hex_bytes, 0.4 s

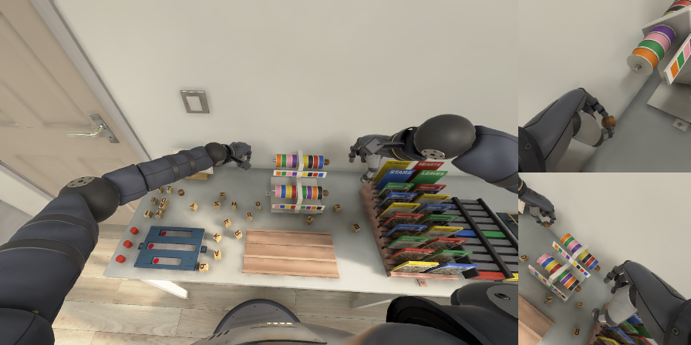R 273 398 348, 0 100 0, -12 0 99, 37, tips 15 11 124, 15 82 125, 6 44 74, -10 40 66, -21 39 59. L -54 584 542, 11 98 19, -47 22 -85, 9, tips 15 -29 124, 15 -63 125, 7 -45 63, -10 -42 56, -22 -42 51. Base. Camera 1505, 0 77 64, 100 0 0

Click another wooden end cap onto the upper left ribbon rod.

8008008008008008009F780080080080080080080080080080080080080080080091C79573F868B0B62CFFF800800800800800800800800800800800800800800800800800800
